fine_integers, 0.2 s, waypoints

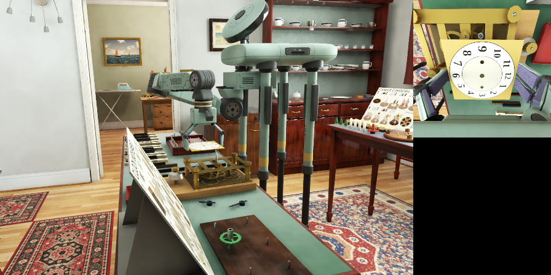R 446 360 142, 0 0 -100, 100 5 0, 120. Base. Camera 694 1397 415, -24 -95 -22, -97 25 -2
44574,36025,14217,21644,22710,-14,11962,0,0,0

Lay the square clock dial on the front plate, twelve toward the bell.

41435,38832,13717,21545,22804,-14,10000,-32,34,1
